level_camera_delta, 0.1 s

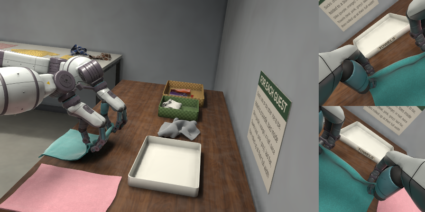R -203 528 998, -1 100 -1, 98 1 -18, 2, tips 22 47 151, 29 69 154, 6 69 153. L -154 529 1173, -1 100 0, -98 -1 22, 2, tips 22 -47 152, 29 -70 154, 6 -69 154. Base. Camera 1402, 3 33 94, 100 -9 0

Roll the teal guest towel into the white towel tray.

R503486499500499499498t500506498i500494498m500499500 L501486499499500499498t501492498i500508497m500502499 B500500500
